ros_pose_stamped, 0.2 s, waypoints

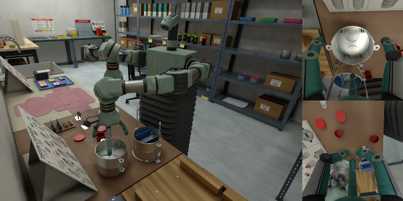R 457 -75 1109, 0 0 -100, -51 86 0, 20, tips 0 -18 147, 15 9 147, -15 9 146. L 622 63 1005, 0 0 -100, 27 -96 0, 142, tips 0 81 147, 70 -41 147, -71 -41 147. Base. Camera 1037 555 1499, -74 -51 -43, -58 81 4
right_pose: {position: {x: 0.4570, y: -0.0748, z: 1.1090}, orientation: {x: -0.264, y: 0.965, z: 0.002, w: 0.001}}
right_gripper: {position: 0.0199}
right_thumb: {thumb_x: 0.0000, thumb_y: -0.0180, thumb_z: 0.1467}
right_index: {index_x: 0.0154, index_y: 0.0094, index_z: 0.1469}
right_middle: {middle_x: -0.0154, middle_y: 0.0088, middle_z: 0.1463}
left_pose: {position: {x: 0.6220, y: 0.0626, z: 1.0045}, orientation: {x: -0.991, y: -0.135, z: 0.000, w: 0.002}}
left_gripper: {position: 0.1421}
left_thumb: {thumb_x: 0.0000, thumb_y: 0.0813, thumb_z: 0.1472}
left_index: {index_x: 0.0703, index_y: -0.0408, index_z: 0.1467}
left_middle: {middle_x: -0.0708, middle_y: -0.0408, middle_z: 0.1471}
base: {forward: 0.0000, left: 0.0000, turn_left: 0.000}

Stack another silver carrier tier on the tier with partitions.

right_pose: {position: {x: 0.4515, y: -0.0859, z: 1.1102}, orientation: {x: -0.282, y: 0.959, z: -0.001, w: 0.002}}
right_gripper: {position: 0.0200}
right_thumb: {thumb_x: 0.0000, thumb_y: -0.0185, thumb_z: 0.1467}
right_index: {index_x: 0.0156, index_y: 0.0094, index_z: 0.1470}
right_middle: {middle_x: -0.0156, middle_y: 0.0088, middle_z: 0.1463}
left_pose: {position: {x: 0.6223, y: 0.0629, z: 1.0041}, orientation: {x: -0.991, y: -0.135, z: -0.001, w: 0.000}}
left_gripper: {position: 0.1419}
left_thumb: {thumb_x: 0.0000, thumb_y: 0.0808, thumb_z: 0.1473}
left_index: {index_x: 0.0704, index_y: -0.0408, index_z: 0.1467}
left_middle: {middle_x: -0.0708, middle_y: -0.0407, middle_z: 0.1471}
